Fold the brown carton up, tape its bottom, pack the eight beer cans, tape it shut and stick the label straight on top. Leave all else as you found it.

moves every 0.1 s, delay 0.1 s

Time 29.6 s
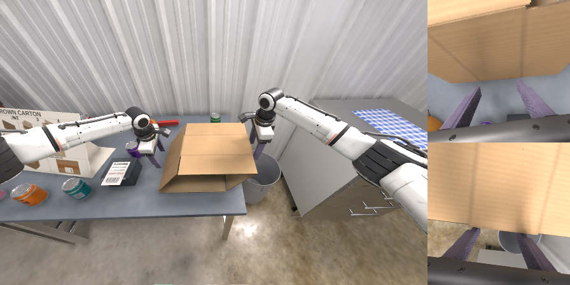C546 R550627356500600503496497600080e589560290 L433637354500599514503514401080e394550284 E500546

R531473501499500500500e519484496 L488489501503500500500
R517475500 L490491500502500500500
R505491500
hold
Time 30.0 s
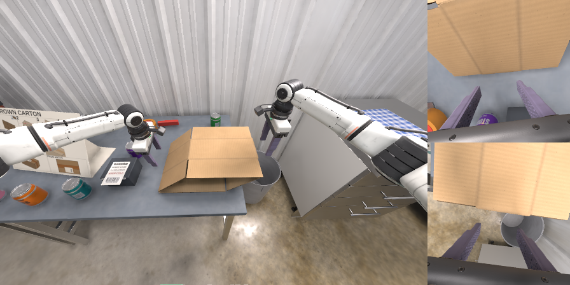C546 R556619357499600503496496600080e594556289 L430633354499599517503517402080e390549282 E500546

hold
hold
R500499497500502501460 L500500498501499500460
R500498484501509508460 L501499486505496500460
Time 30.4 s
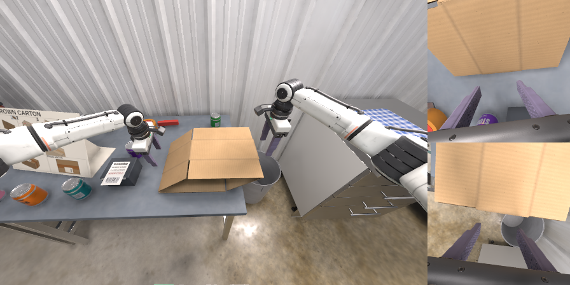C546 R556618356499600503497497600080e594556289 L430634354499598518504518402080e390549282 E500546

R501496470502517516460 L502497472509493500460
R502493464503521519461 L503494465511491499500
R501492463502522520500 L504495465510491499500
R499494465502522521500 L504497467510491499465
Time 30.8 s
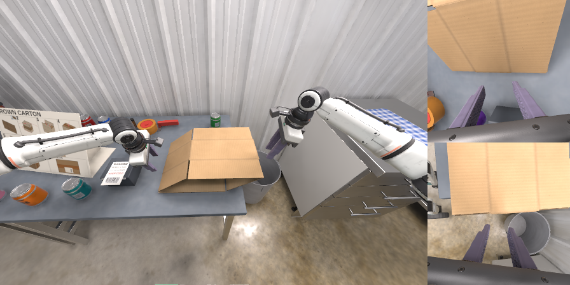C546 R557616341473595513531496595040e613561272 L431632339496594534517534408040e379548271 E500546

R498496468502522521500 L505497468511491499500
R495499470502521520500e533493447 L506497470511490499500e489503485
R492502472502521520500e528487449 L506498473511490499500
R490505476502521521500 L507499476512490499500
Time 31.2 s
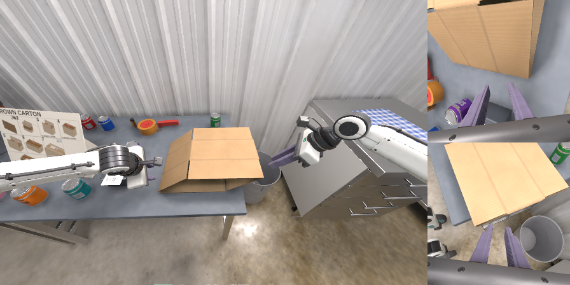C546 R555616329454585526557505582026e628559250 L434630328492588547529548417026e374550264 E500546

R488506478503521521500 L507500478512489499500
R487507480503521520500 L508500479513489499500
R487508482502521519500 L508500481513489499500
R489507486502517516500 L507500485510491499500
